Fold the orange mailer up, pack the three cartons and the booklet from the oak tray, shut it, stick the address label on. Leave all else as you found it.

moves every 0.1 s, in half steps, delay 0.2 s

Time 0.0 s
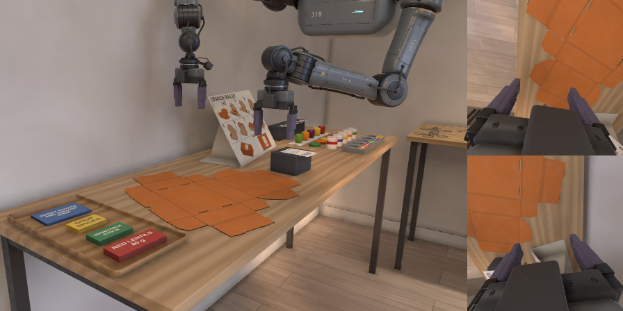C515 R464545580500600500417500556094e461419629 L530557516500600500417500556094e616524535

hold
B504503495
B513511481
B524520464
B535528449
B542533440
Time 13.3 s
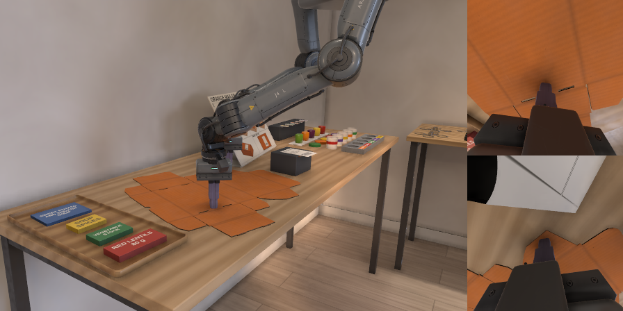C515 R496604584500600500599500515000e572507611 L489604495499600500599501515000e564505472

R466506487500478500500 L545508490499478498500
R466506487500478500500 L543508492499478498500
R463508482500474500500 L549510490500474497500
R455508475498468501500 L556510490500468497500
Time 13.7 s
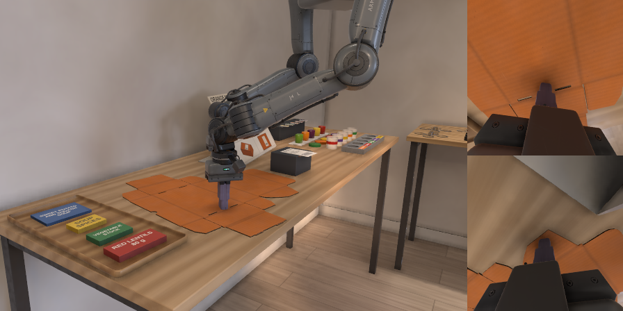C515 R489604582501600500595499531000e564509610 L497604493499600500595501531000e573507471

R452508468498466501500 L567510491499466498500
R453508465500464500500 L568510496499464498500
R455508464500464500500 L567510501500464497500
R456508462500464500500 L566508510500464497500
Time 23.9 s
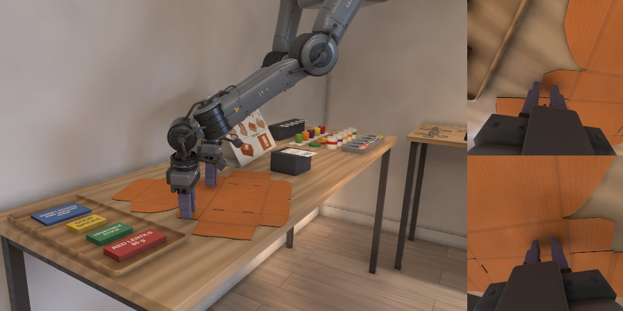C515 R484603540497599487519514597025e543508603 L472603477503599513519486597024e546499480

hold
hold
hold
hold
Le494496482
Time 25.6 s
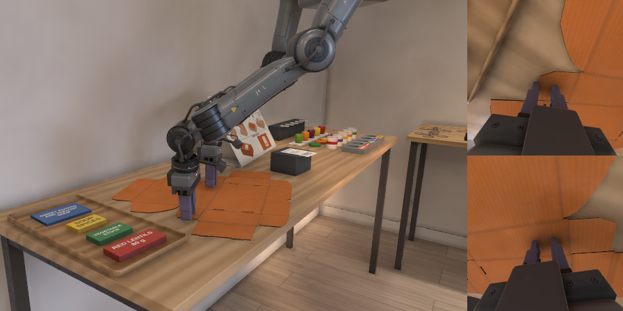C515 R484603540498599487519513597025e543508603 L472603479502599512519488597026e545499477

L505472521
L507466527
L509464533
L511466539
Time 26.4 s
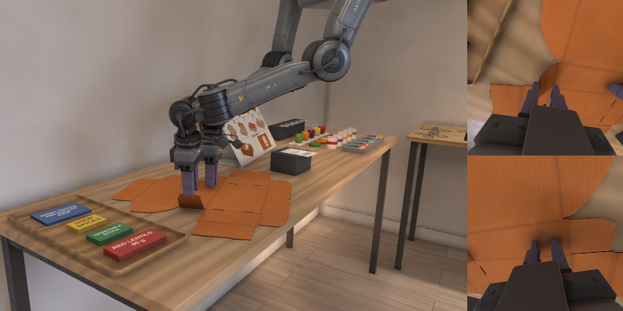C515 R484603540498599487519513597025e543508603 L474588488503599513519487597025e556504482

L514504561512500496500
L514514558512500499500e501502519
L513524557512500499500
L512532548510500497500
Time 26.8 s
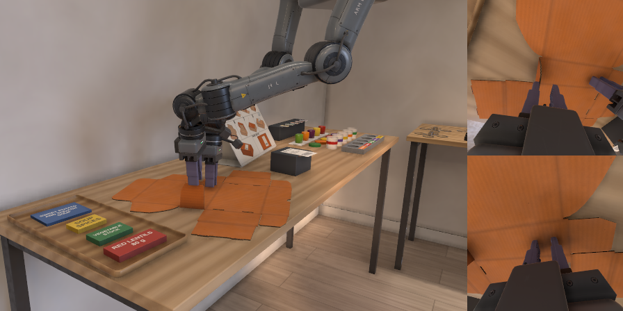C515 R484603540497599487519513597024e543508603 L476586500504598519519481596023e559505488

L511538539509500499500
L507534534509500499500
L504530527507500500500
L504530519
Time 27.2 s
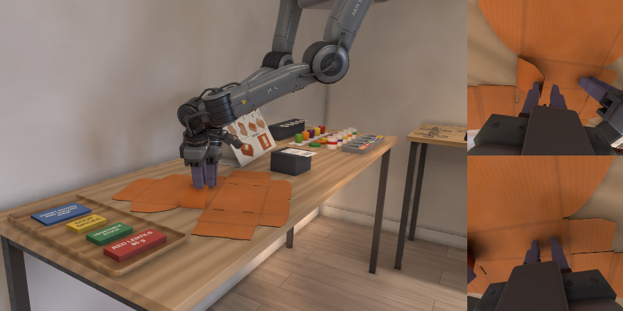C515 R484603540497599487519513597025e543508603 L478593509505597525518474595024e556504490

L505530514
L501530509
L501526504
L500518500
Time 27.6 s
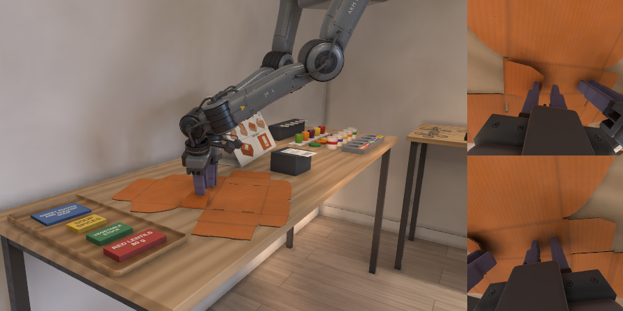C515 R484603540497599487519513597025e543508603 L479599512505596527519473594024e553503490

L502512499
hold
hold
R505490521
R511474544e531504544
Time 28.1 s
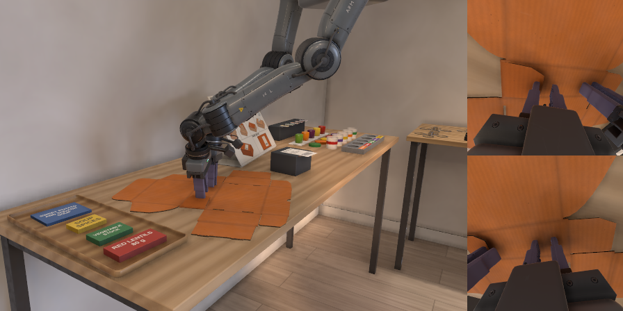C515 R484603540497599487519513597025e543508603 L479601512505596526519473595023e552502490

R516478572e538502557
R515490583e540500557 L502512499
R516496584e539496551
R513500574e532494541
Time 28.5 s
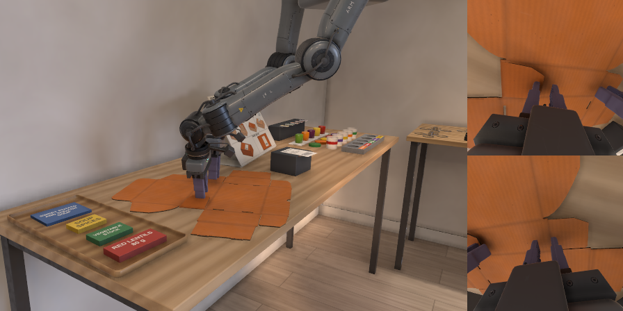C515 R488599556497599486519514597024e550509614 L479601512505596526519473595023e552502490

R510508556e519496531
R508518539
R504522519
R501524504
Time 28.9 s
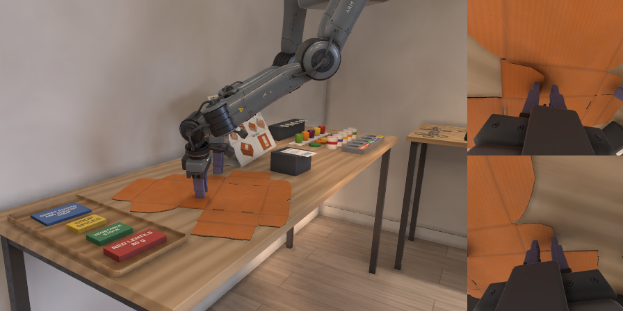C515 R490601566497599486519514597024e555508621 L479601512505596526519473595023e552502490

R499516498
R499506498
R497506492
R498506487
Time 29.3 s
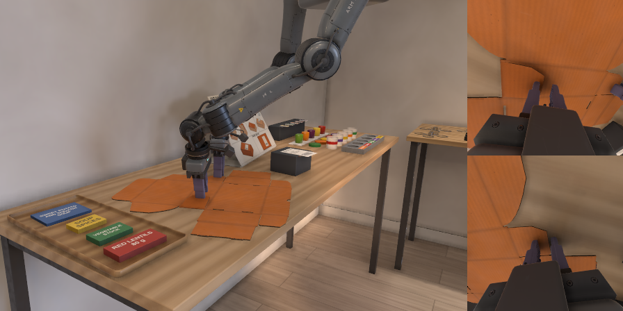C515 R490604567497599487519513597025e554508621 L479601512505596526519473595023e552502490

R496506481
R495504479496500501500
R495500476
R497496485
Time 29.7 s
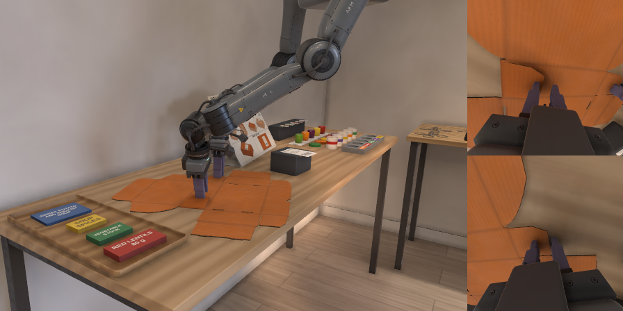C515 R489604566498599488519512597026e553508619 L479601512505596526519473595023e552502490

R498486487
R498476487
R497466482
R495460476
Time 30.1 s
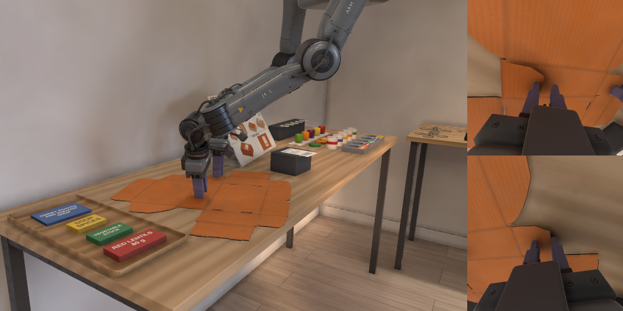C515 R489601565498599487519513597026e554508619 L478600512505596526519474595023e552502490

R495460469
R493462463
R493466456
R491472450494500502500
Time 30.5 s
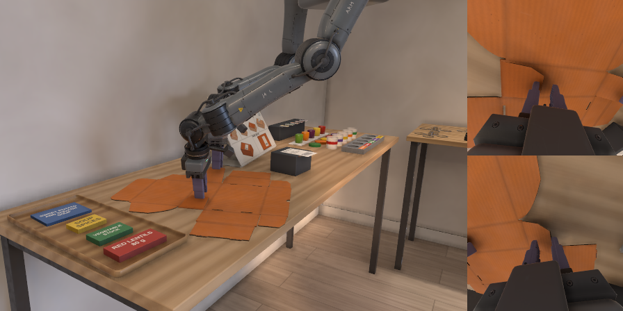C515 R488592560498599488519513597026e556508617 L478601512505597526519474595024e552502489

R491480443491500501500
R490490441490500503500
R490502441488500504500
R491514445490500503500
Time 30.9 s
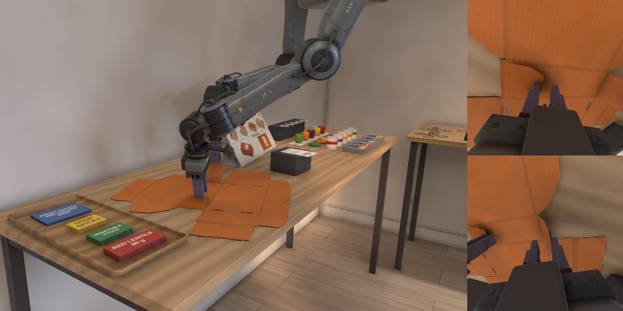C515 R486586549497599483519517597025e555509611 L478601512505596526519474595023e552502490

R493526451490500503500
R494534457491500501500
R496538471493500500500
R493530466492500503500
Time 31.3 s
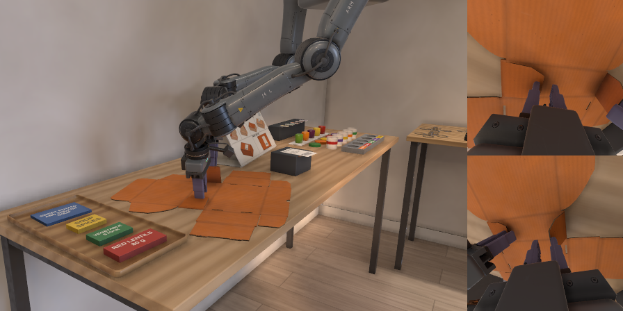C515 R484590539496597477519524595025e551509606 L478601512505596526519474595023e552502490

R495530472494500502500e475496493
R497530478496500501500
R498530487
R499530491498500501500
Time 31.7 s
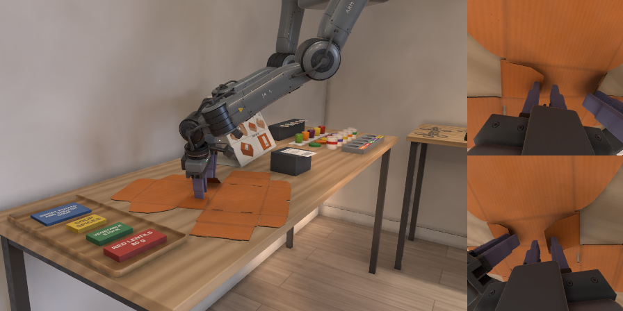C515 R483596533495596473519527594025e546509604 L478601512505596526519474595023e552502490

R499526496
R500518500
R501512502
R501512502
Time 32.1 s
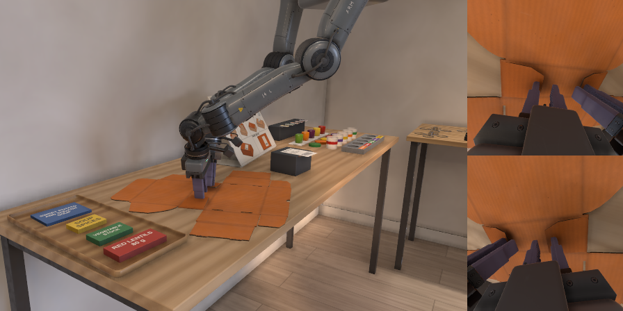C515 R483601532495596473519528594024e544508602 L478601512505596526519474595023e552502490

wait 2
L506488501
L505464497500500500500
L499444481496500501500
L494438467491500501500
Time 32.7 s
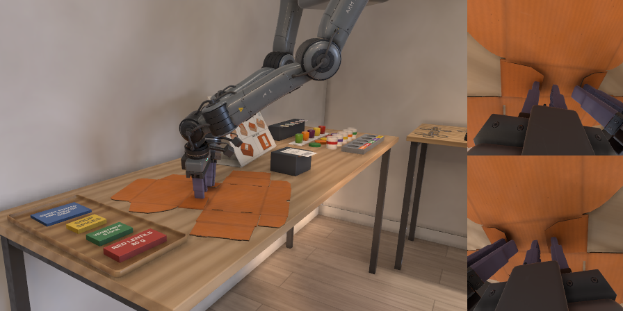C515 R483601532495596473519528594024e544508602 L479597512505596526518474595024e555504490

L492446457490500503500
R501508502 L490458451490500503500
R502488503500500500500 L490470451488500501500
R503464508503500500500 L497478458488500501500
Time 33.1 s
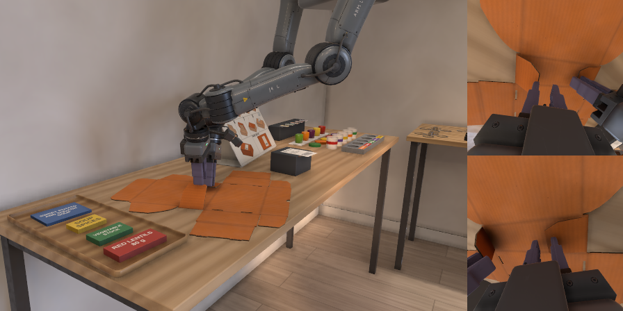C515 R483601532495596473519528594024e544508602 L477585503503598519519481596024e560505489

R502446520506500498500 L524488475
R506440533508500497500 L556496490
R511448544510500497500 L581504497
R512460548512500499500 L593512496
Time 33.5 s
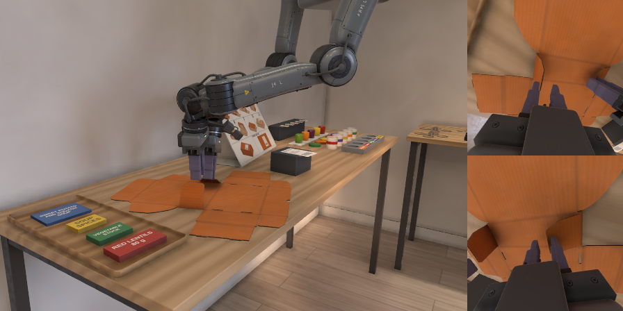C515 R483592535495597476519525595024e549509605 L480582497503599514519486597024e567507488

R509470547512500499500 L594524495
R512480545510500497500 L593534493
R539490534 L591538494
R568496520 L589540494
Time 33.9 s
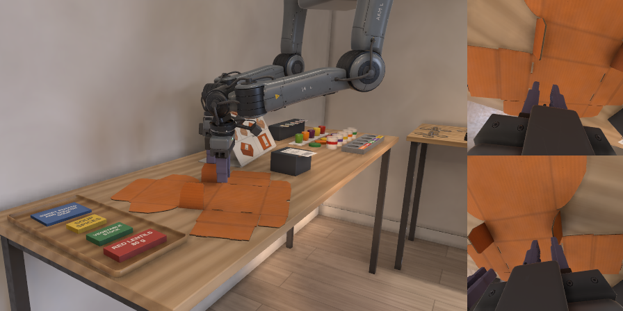C515 R486583546497599485519516597024e555509608 L502586496503599514519486597024e586509489

R588504516502500499500e550492553 L585540496
R592512516e541486564 L577536494
R595522516 L565530495
R596532515 L555528495
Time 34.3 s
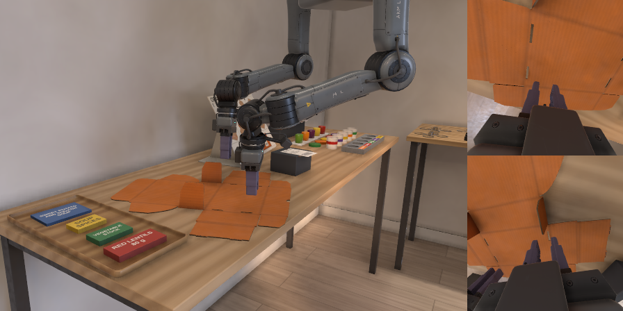C515 R503583551497599486519514597024e565507619 L521595495503599514519486597024e602508485

R592538516 L537530496
R586538515 L519530499
R581534514 L507528500
R575530513 L502524499
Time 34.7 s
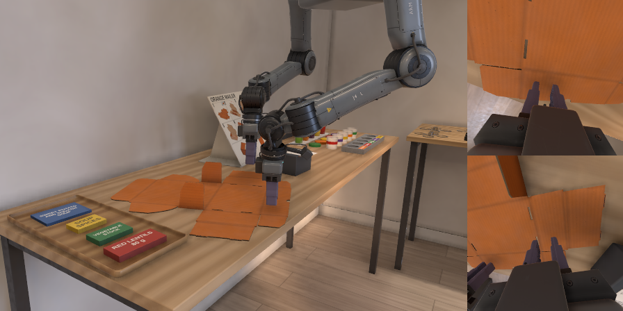C515 R523591554497599486519514597024e569503633 L530601494503599514519486597024e607506482

R561526510e499490526 L499514498
R551522510
R539518507
R532514504
